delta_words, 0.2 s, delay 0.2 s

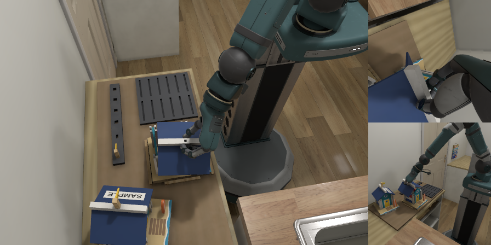R 13 624 354, -59 79 16, 10 27 -96, 10, tips 16 30 125, 21 55 125, 4 54 125. Base. Camera 1741, 0 83 56, 100 -1 0

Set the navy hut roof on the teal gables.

R left 36 down 19 away 70 tipaway 7 close 10t498505499i500499500m500496498 B500500500
